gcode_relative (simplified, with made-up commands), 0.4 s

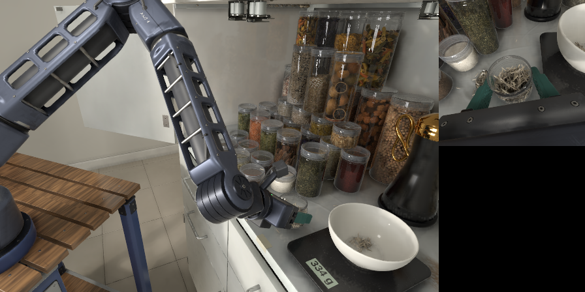R 800 211 38, 50 68 -54, 84 -54 10, 67. Camera 818 -293 453, -33 83 -46, 93 37 0

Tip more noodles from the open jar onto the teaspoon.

G91 G1 X2.0 Y-0.7 Z-9.6 A3.7 B2.5 C-4.0 S60.7
